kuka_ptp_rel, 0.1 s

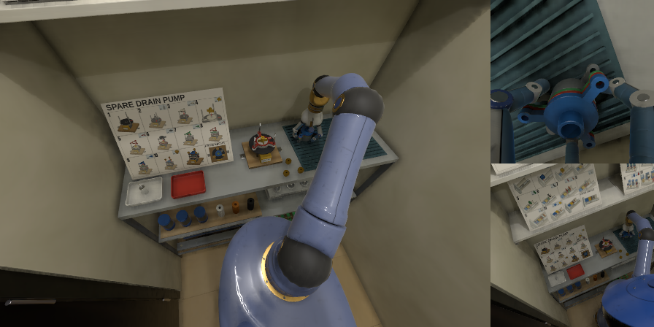R joints 37 51 19 71 -16 60 -50, 577 -256 25, 0 0 -100, 83 55 0, 70, tips 0 -42 146, 37 22 146, -39 22 146. Torso joints 511. Base. Head -11 55. Camera 11 138 675, 57 -11 -82, -18 -98 0

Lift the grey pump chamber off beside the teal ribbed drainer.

PTP_REL {A1 -0.01, A2 -0.90, A3 0.17, A4 -0.59, A5 0.30, A6 1.47, A7 -0.16}
GRIP(69.9)
SET_middle({middle_x 0.9, middle_y -0.6, middle_z 0.0})
